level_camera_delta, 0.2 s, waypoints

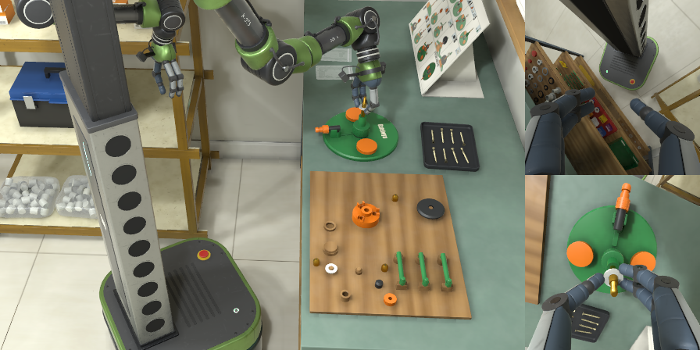R 276 1154 1485, -1 100 1, -37 -2 93, 19, tips 0 -20 145, 12 17 146, -12 17 147. L -280 1157 1565, 10 92 -39, -63 36 69, 49, tips 0 34 146, 12 -32 146, -12 -33 147. Base. Camera 2118, -1 69 72, 100 1 0

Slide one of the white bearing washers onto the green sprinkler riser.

R500530501499500499485t500507498i500495499m500493498 L500500500500501499501t500500500i500500500m500499500 B499500500
